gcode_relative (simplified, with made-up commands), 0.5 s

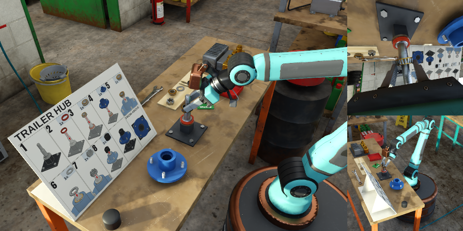R 382 331 995, 51 52 -68, -72 70 0, 42. Base. Camera -230 868 1644, 60 -46 -65, -62 -79 -1

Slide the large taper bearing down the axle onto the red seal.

G91 G1 X-0.9 Y-1.0 Z-24.2 A0.1 B-0.2 C0.0 S0.0
